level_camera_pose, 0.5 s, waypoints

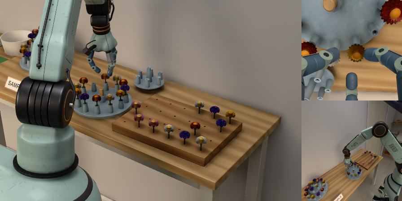R -164 763 1618, 4 99 10, -47 -7 88, 39, tips 0 -28 147, 24 14 147, -24 14 147. Base. Camera 1713, 0 48 88, 100 1 0
R459691654504599510453493588039t500500500i500500500m500500500 B500500500

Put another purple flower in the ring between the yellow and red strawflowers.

R485687616502600505447496585040i501500500
